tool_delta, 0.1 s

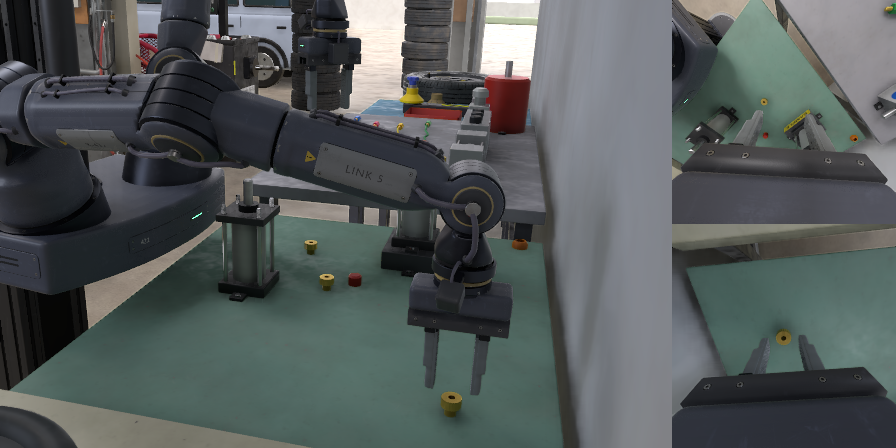R 149 425 685, 0 100 0, -97 0 24, 41. L -9 200 1282, 0 100 0, 88 0 47, 60. Base. Camera 473, 1 33 95, 100 -3 0

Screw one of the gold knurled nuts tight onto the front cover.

R500500504 L500500500 B500500500
